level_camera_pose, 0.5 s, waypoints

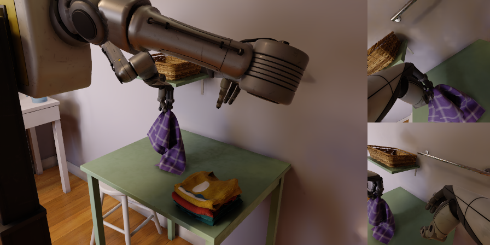R 134 328 1050, -32 92 21, 41 -7 91, 42, tips 14 22 134, 25 80 135, 6 80 135, -12 80 131. L -74 412 1196, -1 100 0, -55 0 -83, 0, tips 19 -51 131, 27 -63 136, 5 -58 135, -11 -53 131. Base. Camera 662, 0 36 93, 100 0 0
R534582512468592521541493591042t500500500i500500500m500500500r500500500 L481603549499600500445500417000t500500500i500500500m500500500r500500500 B500500500

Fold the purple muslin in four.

R534582512468592521541493591043r500500501 L485611556500600500445500417000t502481490i495520492m501507496
